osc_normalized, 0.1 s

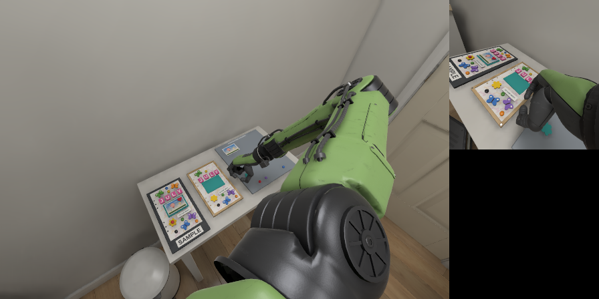R 322 -428 57, -11 32 -94, 99 11 -7, 7, tips 18 31 106, 18 63 108, 6 43 74, -10 41 66. Base. Head -51 48. Camera 100 -62 718, 42 -52 -75, -78 -63 0

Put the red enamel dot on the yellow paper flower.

[-0.075, -0.094, -0.035, 0.001, -0.012, -0.001, 0.85, 0.000, 0.000, 0.000, 0.000, 0.000, 0.000, 0.000, 0.000, 0.000, 0.000, 0.000, 0.000, 0.000, 0.000, 0.000, 0.000, 0.000]
